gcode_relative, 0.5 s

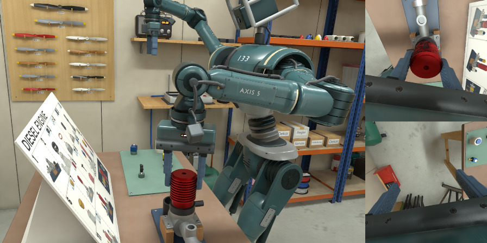R 387 -277 368, 0 0 -100, 0 100 0, 110. L 461 485 135, 0 -3 -100, 92 -38 1, 53. Base. Camera 630 990 403, -29 -92 -26, -96 29 5

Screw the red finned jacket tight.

T2 G91 G1 X0.0 Y0.0 Z0.0 A0.0 B-0.2 C-1.4 S43.2
